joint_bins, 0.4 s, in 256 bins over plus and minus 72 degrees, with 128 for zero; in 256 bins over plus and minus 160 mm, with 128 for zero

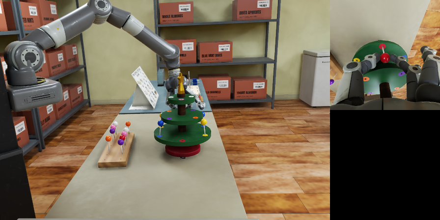R joints -2 58 -28 78 1 52 10, 691 -233 166, 0 -23 -97, 68 -71 16, 23, tips 0 -24 176, 30 101 173, 0 22 178, -30 100 173. Torso joints 858. Base. Camera -308 -1205 580, 65 71 -28, 73 -68 -4

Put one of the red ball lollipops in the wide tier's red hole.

127 130 127 125 126 131 129 15 128 124 129 128 128 128 128 132 130 128 128 128 128 128 128 128
